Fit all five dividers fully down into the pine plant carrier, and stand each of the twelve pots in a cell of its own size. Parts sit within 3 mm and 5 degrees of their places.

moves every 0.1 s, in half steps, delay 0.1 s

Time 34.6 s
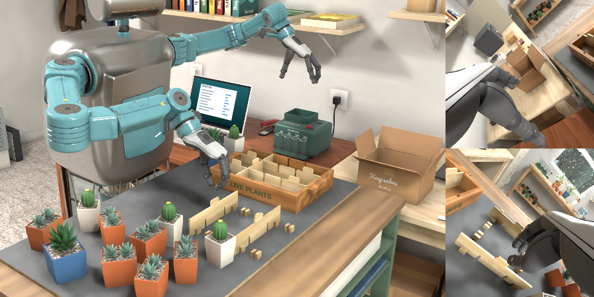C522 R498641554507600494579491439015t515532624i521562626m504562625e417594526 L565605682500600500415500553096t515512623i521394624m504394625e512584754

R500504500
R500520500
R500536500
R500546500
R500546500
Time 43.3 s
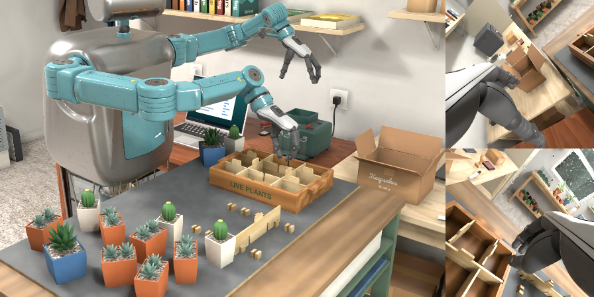C522 R542633576506599491577490438015t515532624i521561626m504562625e456589552 L565605682500600500415500553096t515512623i521394624m504394625e512584754

R452520381e425512418
R454526382502498499500e424514429
R456528386e425514439
R460526399502498499500e433510451
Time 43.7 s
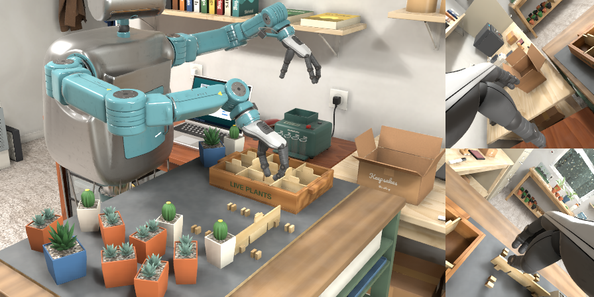C522 R532637551507600493578490438015t515532624i521561626m504562625e440592537 L565605682500600500415500553096t515512623i521394624m504394625e512584754

R467520416502498499500
R477512438
R485506456502500499500
R492502479
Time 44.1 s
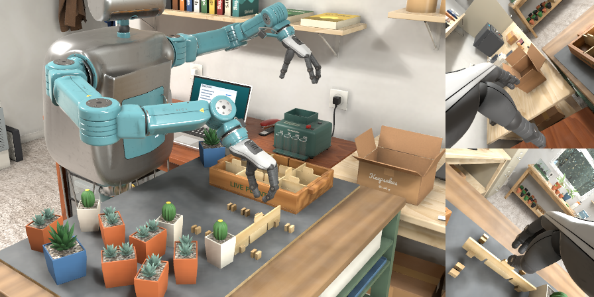C522 R525640535507600494579491439015t515532624i521561626m504562625e431593531 L565605682500600500415500553096t515512623i521394624m504394625e512584754

R496502493
R500500500
hold
R500502500
R500518500
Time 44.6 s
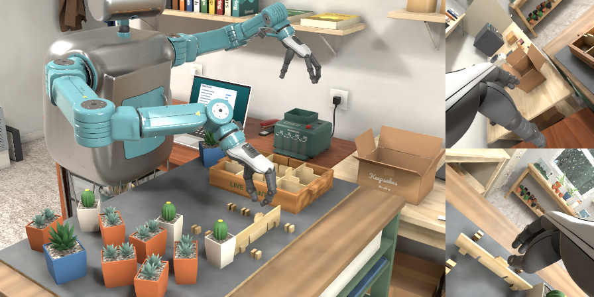C522 R524641534507600495579491439015t515532624i521561626m504562625e430593531 L565605682500600500415500553096t515512623i521394624m504394625e512584754

R500536500501500502500
R500548500
R500548500
R500540500
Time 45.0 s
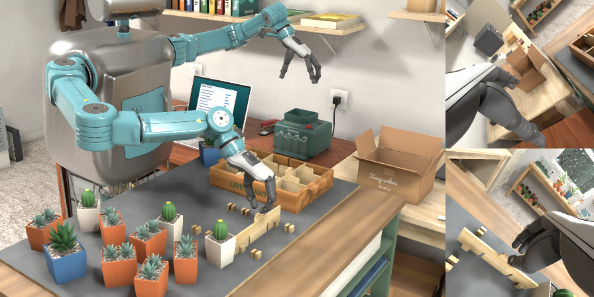C522 R524648533506600495579492439015t515532624i521561626m504562625e431597532 L565605682500600500415500553096t515512623i521394624m504394625e512584754

R500528500
R498516501
hold
hold
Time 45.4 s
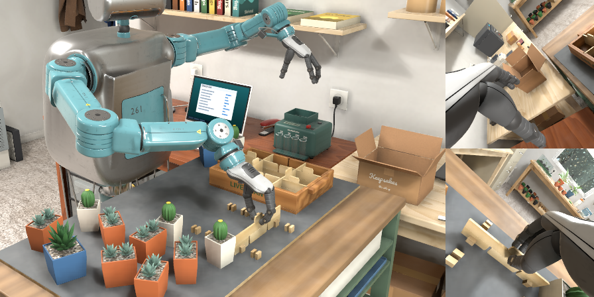C522 R524654534506600495579492439015t515532624i521561626m504562625e431600532 L565605682500600500415500553096t515512623i521394624m504394625e512584754

hold
Rt500504500i500494499m500495500
hold
Rt500504500i500494500m500495500
Rt500504500i500496500m500495500
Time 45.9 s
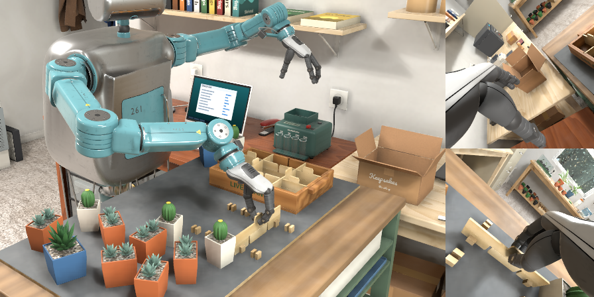C522 R524653534507600495579492439006t515536624i521556625m504557625e431600532 L565605682500600500415500553096t515512623i521394624m504394625e512584754

Rt500504500i500495500m500495500
Rt500504500m500495500
Rt501502499i500498499m501499499
Rt501507497i499496498m501499498
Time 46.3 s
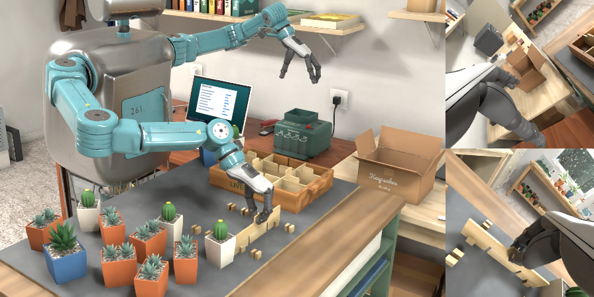C522 R524653534507600495579492439001t515537625i521553626m504553626e431599532 L565605682500600500415500553096t515512623i521394624m504394625e512584754

Rt501511496i499494497m501498498
hold
R500494500m500497499
R500482500i500493498
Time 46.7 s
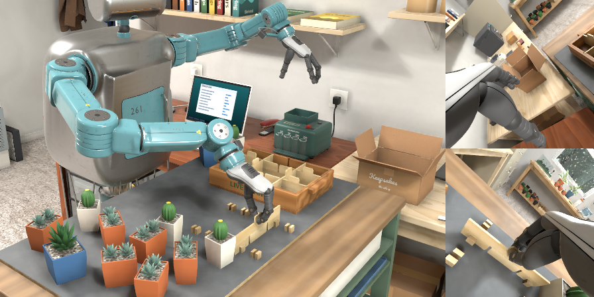C522 R524653534506600495579492439000t515539624i521553625m505554625e431599532 L565605682500600500415500553096t515512623i521394624m504394625e512584754

R501464504e503474497
R502450508
R505434524
R508420548
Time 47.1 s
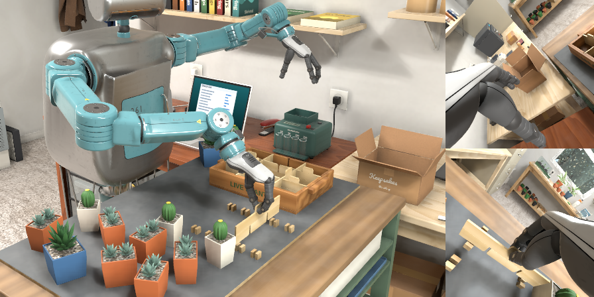C522 R525643536507600495579491439000t515538624i522552626m504554625e431594531 L565605682500600500415500553096t515512623i521394624m504394625e512584754

R514420575502500499500
R519436599
R522454615502500499500e557476537
R523472620502500499500e559480545
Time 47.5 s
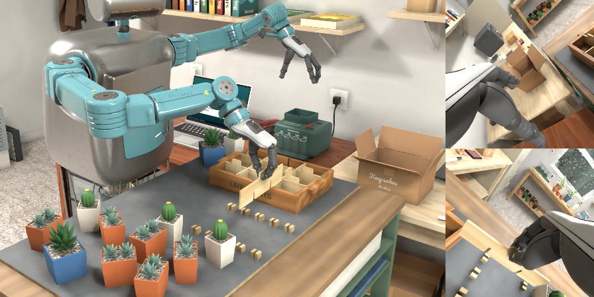C522 R528629555507600496579492439000t515538624i522552626m504554625e441588537 L565605682500600500415500552096t515512623i521394624m504394625e513584754

R522484623501500498500e562488553
R523494625501500498500e564496562
R523504625e565502570
R524510622504500499500e560504574
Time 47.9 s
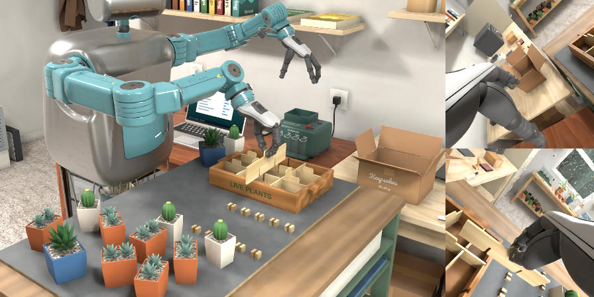C522 R533628581509600497579491439000t515538624i522552626m504554625e454587549 L565605682500600500415500553096t515512623i521394624m504394625e513584754

R521514613e551506573
R518516597
R514516575501498498500
R510514553
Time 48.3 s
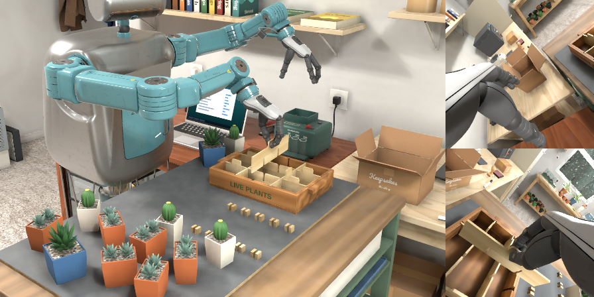C522 R538631602509600498579491439000t515538624i522552626m504554625e463588564 L565605682500600500415500553096t515512623i521394624m504394625e513584754

R505510532
hold
hold
R500500500
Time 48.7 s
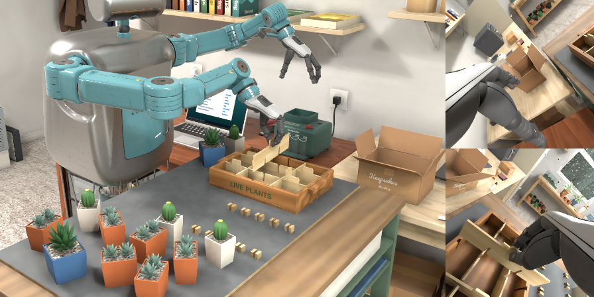C522 R538632606510599499579491439000t515538624i522552626m504554625e465589567 L565605682500600500415500553096t515512623i521394624m504394625e513584754

hold
R500506500500504500500
R500516500501508498500
R500524500501508496500
R500524500
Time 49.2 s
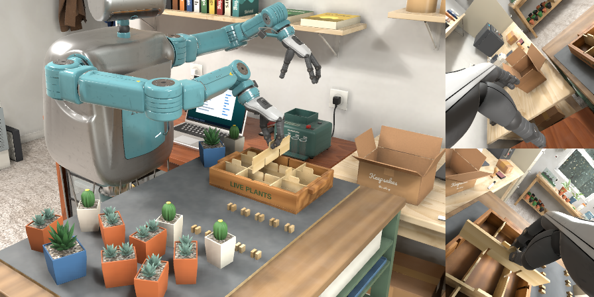C522 R539635606512599499576490436000t515538624i522552626m504554625e465591567 L565605682500600500415500553096t515512623i521394624m504394625e513584754

R500522500
R502518499
R499514498t502510497
R497510497
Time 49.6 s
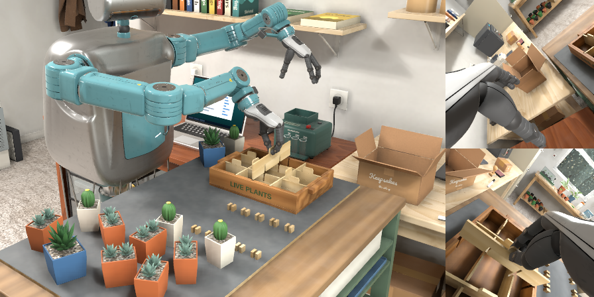C522 R539639606512599498576490436000t515538624i522552626m504554625e465594568 L565605682500600500415500553096t515512623i521394624m504394625e512584754

R497508497
R500508500497500503500
R503510503495500504500
R504512505493500504500
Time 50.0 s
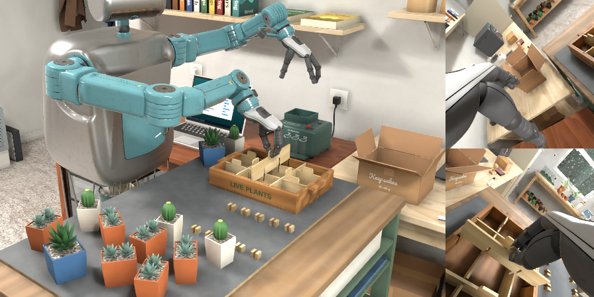C522 R539641606510599497576490436000t515538624i522552626m504554625e465594568 L565605682500600500415500553096t515512623i521394624m504394625e512584754

R503510503495502504500
Re505490509
hold
hold
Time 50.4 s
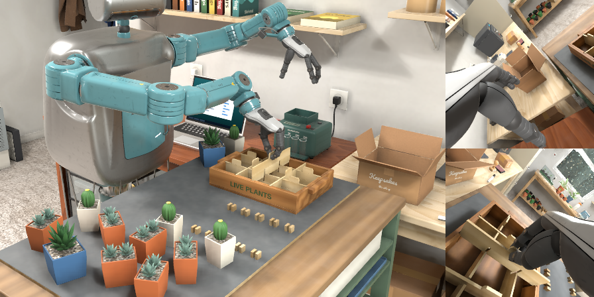C522 R539642606509599494576490436000t515538624i522552626m504554625e466593570 L565605682500600500415500553096t515512623i521394624m504394625e513584754

hold
R500514500500498500500
R500528500
R500536500
